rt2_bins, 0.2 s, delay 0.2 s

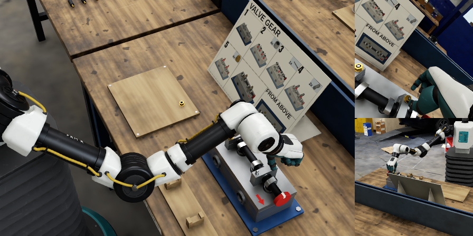R 569 -544 140, 0 0 -100, 98 -22 0, 12, tips 8 27 125, 15 63 126, 6 43 74, -10 41 66, -21 39 60. Base. Camera -106 -946 1197, 40 50 -76, 78 -63 0

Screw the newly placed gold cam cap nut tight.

0 124 110 128 127 128 130 237 128 128 128 128 128 128 128 128 128 128 128 128 128 128 128 128 128 128
